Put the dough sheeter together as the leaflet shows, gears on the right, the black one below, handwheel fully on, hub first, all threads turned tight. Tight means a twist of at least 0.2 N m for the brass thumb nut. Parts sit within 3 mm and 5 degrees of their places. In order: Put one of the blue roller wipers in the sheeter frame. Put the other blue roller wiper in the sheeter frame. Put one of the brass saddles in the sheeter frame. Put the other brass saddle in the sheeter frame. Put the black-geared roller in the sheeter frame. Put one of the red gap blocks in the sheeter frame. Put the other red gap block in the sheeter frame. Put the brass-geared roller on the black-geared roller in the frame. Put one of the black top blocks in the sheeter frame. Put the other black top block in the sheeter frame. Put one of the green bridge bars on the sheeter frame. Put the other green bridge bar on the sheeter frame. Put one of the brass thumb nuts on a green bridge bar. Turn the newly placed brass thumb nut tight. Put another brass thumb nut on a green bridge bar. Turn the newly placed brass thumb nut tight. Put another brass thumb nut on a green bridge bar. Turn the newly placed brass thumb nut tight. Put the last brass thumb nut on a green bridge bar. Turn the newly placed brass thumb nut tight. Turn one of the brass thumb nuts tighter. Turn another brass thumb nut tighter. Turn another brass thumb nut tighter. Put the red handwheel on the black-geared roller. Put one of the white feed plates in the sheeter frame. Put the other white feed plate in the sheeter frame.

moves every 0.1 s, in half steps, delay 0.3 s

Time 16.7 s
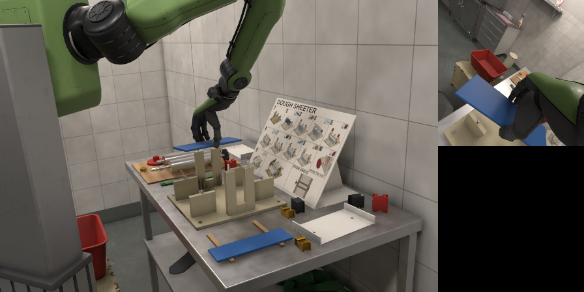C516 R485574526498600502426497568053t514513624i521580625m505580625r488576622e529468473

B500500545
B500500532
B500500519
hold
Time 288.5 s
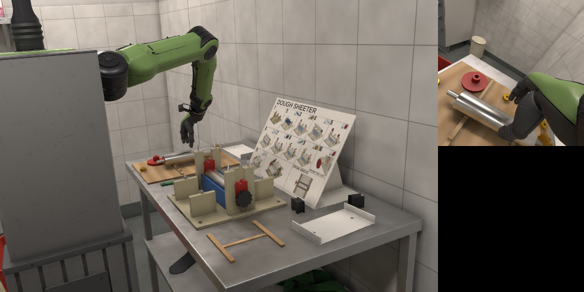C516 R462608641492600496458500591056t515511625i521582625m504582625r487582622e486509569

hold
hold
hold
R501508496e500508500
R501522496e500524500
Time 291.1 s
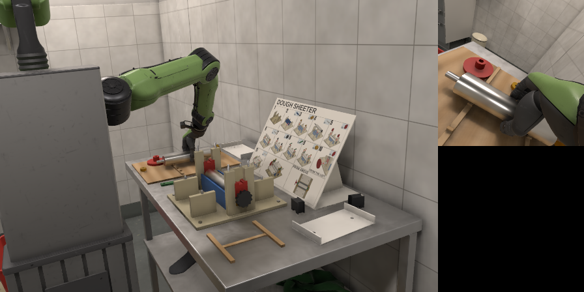C516 R462623641492600496458500591037t515521625i521573625m504572625r487572622e486525569

Rt503535487i499480495m500489497r501494498
hold
Rt503534487i499479494m500489496
Ri499480494
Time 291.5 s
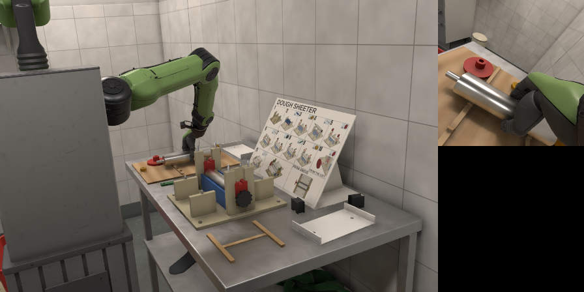C516 R462623641492600496458500591034t515523624i521572625m504572625r487572622e486525569

hold
Rm501490497
hold
hold
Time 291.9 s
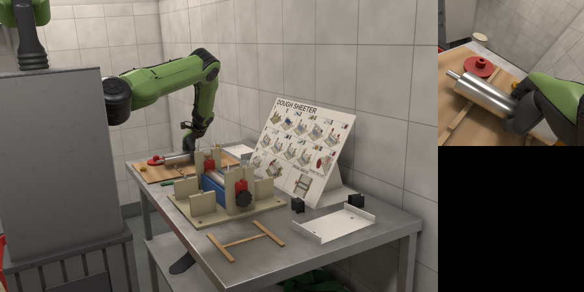C516 R463624641492600496458500591031t515525624i521571625m503570625r488572621e486525569

hold
R498492500
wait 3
R500490498
R500480498e498486502
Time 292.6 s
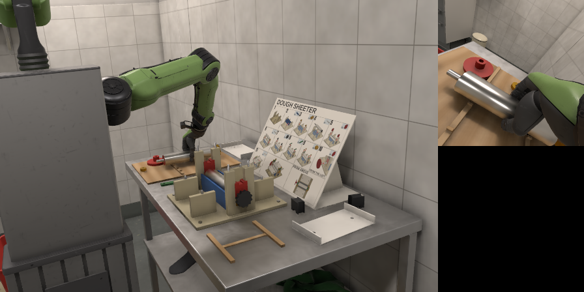C516 R462623641492600496458500591031t515525624i521571625m504570625r488572621e486525569

R500466498e498470502
R499452496e498462500
R499456494e500464500
R499472494
hold
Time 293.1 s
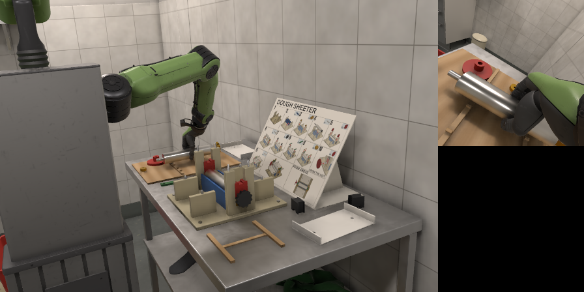C516 R462619642492600496458500591031t516525624i521571625m504570625r488571621e486520569

hold
hold
R500494498e498504500
Re498504502
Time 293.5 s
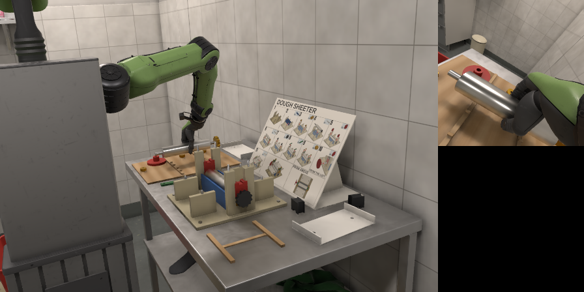C516 R462615641492600496458500591031t516525624i521571625m504570625r488571621e486517569

hold
hold
R499488496
R499478496
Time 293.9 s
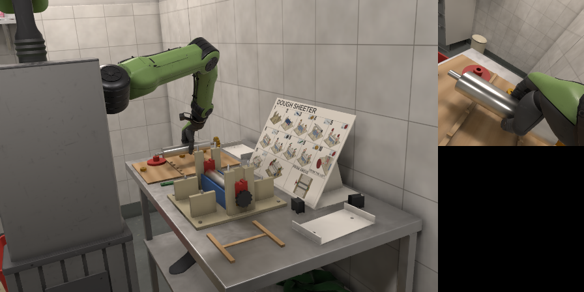C516 R462615641492600496458500591031t516525624i521571625m504570625r488571621e486517569

R499468496e498476500
R499458496e500468500
R501446496e500458500
R501436496e500454500
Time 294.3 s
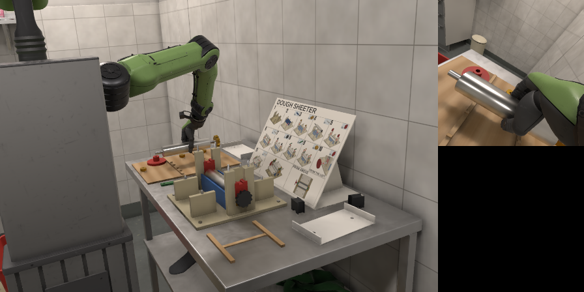C516 R462612642492600496458500591031t516525624i521571625m504570625r488571621e486514569

R501436494t502532488i500479494e500454500
R498440492e500454500
R500442492e498454500
R500444492e498454502
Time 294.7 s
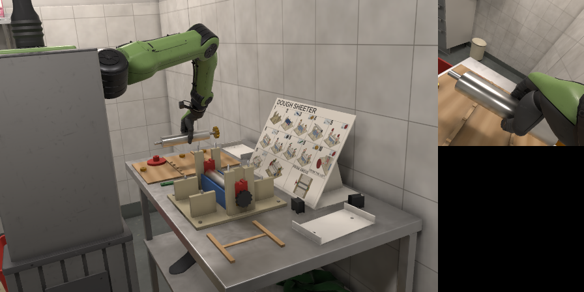C516 R462603642491599496457500590031t516525624i521571625m504570625r488571621e486507569

R500446492e498454502
R500446492e498454502
R500444492e498454500
R500444492e498454500
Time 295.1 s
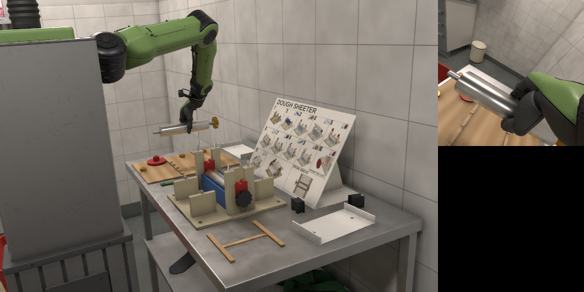C516 R462592642490599496457499590031t516525624i521571625m504570625r488571621e487497569

R500442492e498454500
R500444492e498454500
R500446492e498454502
R500452490e497456503
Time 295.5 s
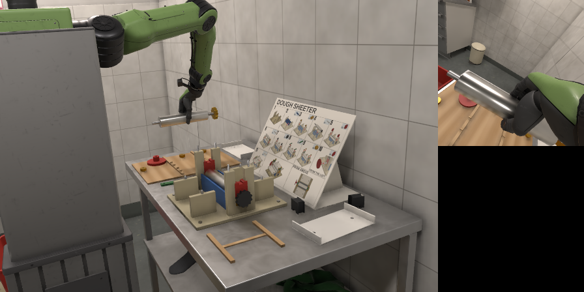C516 R462582642490599496457500590031t516525624i521571625m504570625r488571621e486487569

R498460492e497458503
R498472492t501532488m500489496r500496499e495476503
Re497492503
hold
